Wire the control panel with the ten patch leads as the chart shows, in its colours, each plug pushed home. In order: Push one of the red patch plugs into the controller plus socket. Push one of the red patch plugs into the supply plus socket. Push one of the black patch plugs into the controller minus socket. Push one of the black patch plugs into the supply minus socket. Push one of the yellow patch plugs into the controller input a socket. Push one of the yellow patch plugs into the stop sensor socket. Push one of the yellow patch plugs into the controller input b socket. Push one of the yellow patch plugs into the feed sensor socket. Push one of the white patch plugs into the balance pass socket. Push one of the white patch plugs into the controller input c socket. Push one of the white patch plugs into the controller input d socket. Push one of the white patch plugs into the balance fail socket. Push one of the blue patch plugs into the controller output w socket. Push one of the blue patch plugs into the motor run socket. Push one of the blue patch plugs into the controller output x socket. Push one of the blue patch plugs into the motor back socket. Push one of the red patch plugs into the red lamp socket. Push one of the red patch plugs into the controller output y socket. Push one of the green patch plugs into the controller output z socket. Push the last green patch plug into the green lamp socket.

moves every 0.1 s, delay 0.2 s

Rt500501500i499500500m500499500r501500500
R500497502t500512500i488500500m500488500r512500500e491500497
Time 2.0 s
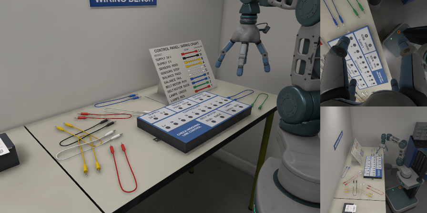C524 R581561486500600500463500407160t500407658i593500658m500593658r407500658e605505420

R500492502e478499491
R499491498t500511499i489500499m500489499r511500499e477500490
Rt500510499i490500499m500490499r510500499
Rt500511500i489500500m500489500r511500500
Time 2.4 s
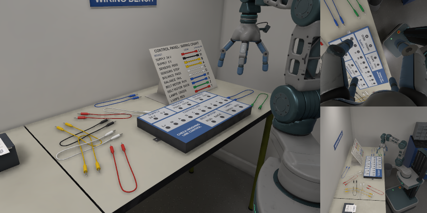C524 R581560486500600500463500407144t500419658i582500658m500582658r418500658e599505417

Rt500513500i488500500m500488500r512500500
R499500500t500513500i488500500m500488500r512500500
Rt500512500i488500500m500488500r512500500
R500496500t500512500i488500500m500488500r512500500e499496500
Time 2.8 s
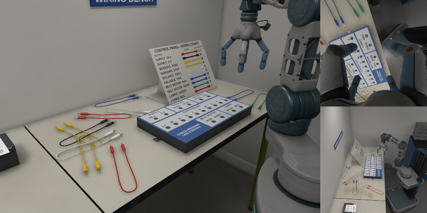C524 R581559486500600500463500407116t500434657i569500658m500569658r431500658e598505417

R500488500t500512500i488500500m500488500r512500500e499488500
R500480500t500512500i488500500m500488500r512500500e500481500
R500476500t500512500i488500500m500488500r512500500e500478500
R500475500t500512500i488500500m500488500r512500500e500478500
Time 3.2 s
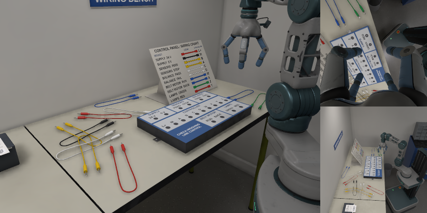C524 R581554486500600500463500407087t500449657i555500658m500555658r445500658e598501417

R500477500t500512500i488500500m500488500r512500500e500479500
R500484500t500512500i488500500m500488500r512500500e500479500
R500493500t500512500i487500500m500487500r513500500e500487499
Rt500512500i487500500m500487500r513500500
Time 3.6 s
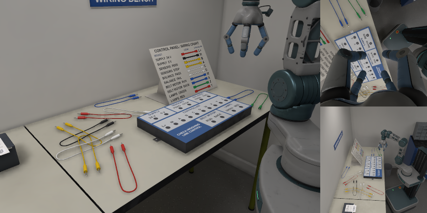C524 R581545486500600500463500407059t500463658i541500658m500541658r459500658e598491417

Rt500512500i487500500m500487500r513500500
Rt500505500i487500500m500487500r513500500
Rt500504500i494500500m500494500r506500500
R500499500t500501500
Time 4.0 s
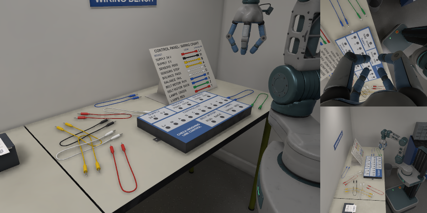C524 R581544486500600500463500407030t500477658i526500658m500526658r474500658e598490417

Rt500506498i494500497m500494497r506500497
Rt500502499i495500498m500495498r505500498 B500500509
Rt500505498i490500496m500490496r510500496 B500500525
Rt500507496i487500494m500487494r513500494 B500500544
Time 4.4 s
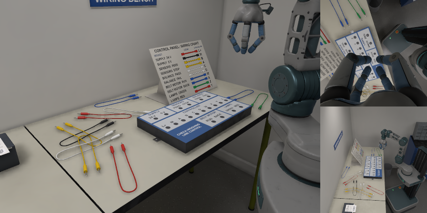C524 R580544486500600500464500407020t500481656i520500656m500520656r480500656e598490417

R498500499t500498501i503500502m500503502r497500502 B500500555
B500500560
B500500556
B500500546
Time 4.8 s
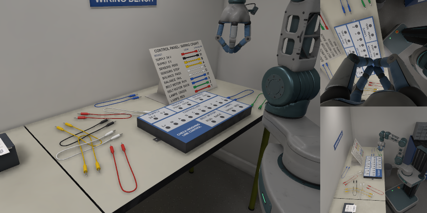C524 R562544480500600500479500402017t500481656i517500656m500517656r483500656e590490414

B500500530
hold
R502500501 B505500493
B513500477
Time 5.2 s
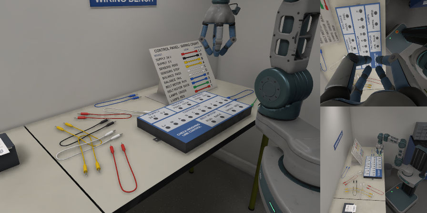C524 R551544474500600500489500401023t500479657i521500657m500521657r479500657e586490412

B522499463
B530499451
R500500501 B536498442
B540497434
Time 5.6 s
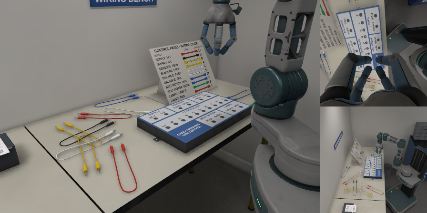C524 R554544481500600500478500402023t500479657i521500658m500521657r479500657e582490416

B543497430
B543497432
R500500500 B542497435
B538498440
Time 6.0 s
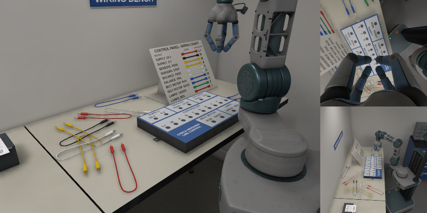C524 R561544495500600500458500409023t500479657i521500658m500521657r479500657e574490425

B533498449
B526499460
B517499473
R499499499 B508500488
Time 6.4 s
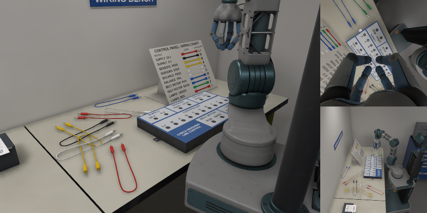C524 R568544504500600500444500417023t500479657i521500658m500521657r479500657e569490433

R499499499
hold
hold
hold
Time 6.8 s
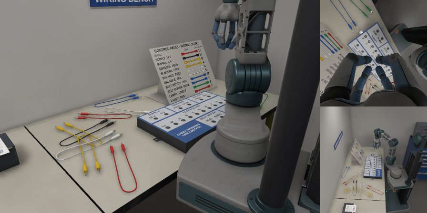C524 R568544505500600500442500418023t500479657i521500658m500521657r479500657e568490434

R490496493502504501500
R481493486503508501500
R481495486503507501500
R487499490502505501500
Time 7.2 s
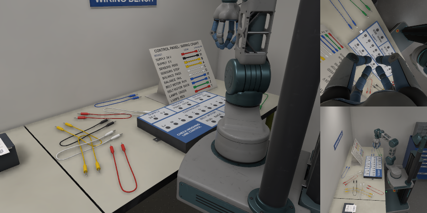C524 R564543503499600503437502422023t500479657i521500658m500521657r479500657e567490430

R491500493501505501500e508500495
R490500492501505501500e511500498
R491500494501504501500e517500500
R491501495501504501500e527500501
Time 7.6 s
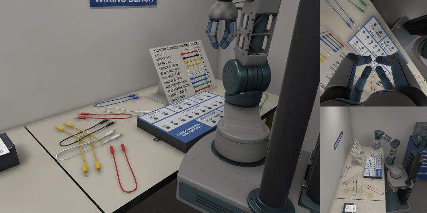C524 R559542499498600505431503427023t500479657i521500658m500521657r479500657e570490426

R491500492501505501500e529499499
R490498490502505501500e520499494
R485498489503505502500e515500490
R472502481504510503500e516502485
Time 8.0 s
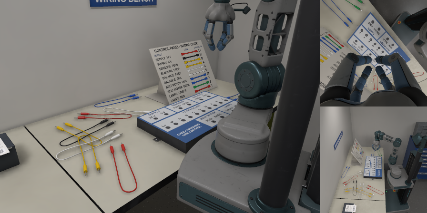C524 R555543496498600508426504432023t500479657i521500658m500521657r479500658e580490426

R462506471505515505500
R455508466506517506500
R453511465506518506500
R455514466505518506500
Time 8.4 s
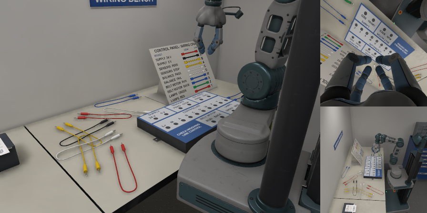C524 R540546486495598517415504448023t500479657i521500658m500521658r479500658e587492420

R455517466505517507500
R455519466505516507500
R455520466504516507500
R455522467504517507500e472498531
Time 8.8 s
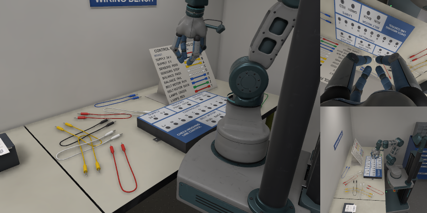C524 R521553471491596527404499472023t500479657i521500658m500521658r479500658e589494432

R456523467504517508500e463495522
R457525467504516509500
R457527468504515509500
R458530468503515509500
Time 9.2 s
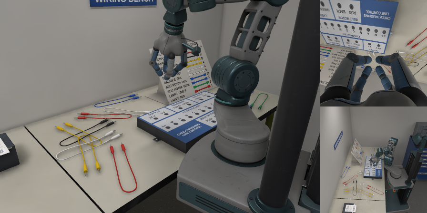C524 R502563458488592537401489496023t500479657i521500658m500521658r479500658e573493442

R459532468503515509500
R461535470503514510500
R462539472503514510500
R465543474503514510500
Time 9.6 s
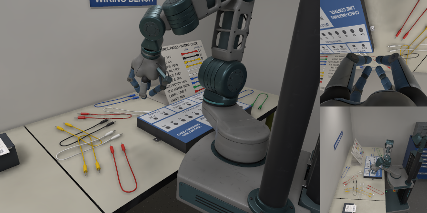C524 R484577444485588546405475517023t500479657i521500658m500521658r479500658e550490436

R468546476502512510500
R476542482501508507500
R486535489500505504500
R493521495
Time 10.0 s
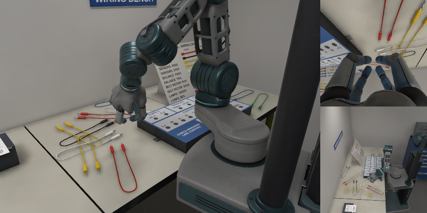C524 R470595435483583553413462531023t500479657i521500658m500521658r479500658e526493420

R498509499499501501500
hold
hold
hold
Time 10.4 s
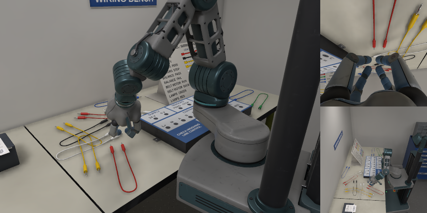C524 R468601433483583553415460534023t500479657i521500658m500521658r479500658e522495417

R499515501507500503500
R497531501514499505500
R497537499518499506500
R500535499517500506500
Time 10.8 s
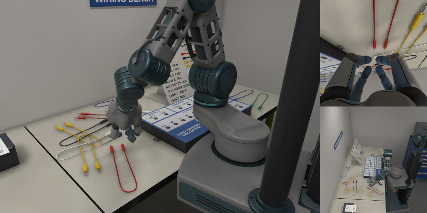C524 R468607434479577561416454529023t500479657i521500658m500521658r479500658e515500408

R501527500510500504500
R500517500
R501508500
R501504500
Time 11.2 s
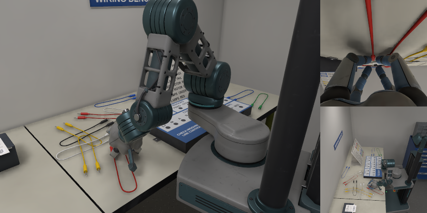C524 R467618434475564573419445521022t500480657i520500657m500521658r479500658e506512392

hold
Rt500497501i503500501
R500502500500500499500t500497502
R500501500t500496502
R500500500i504500502
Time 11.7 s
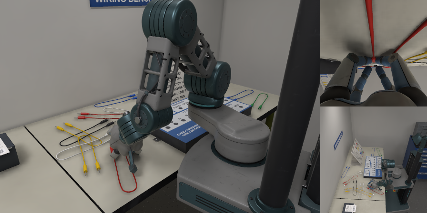C524 R467618434475564572419445521021t500481656i519500656m500521658r479500658e506513392

Rt500495502i504500502
Ri504500502
Rt500503501i503500501m500495500r505500500
Rt500504501i501500501
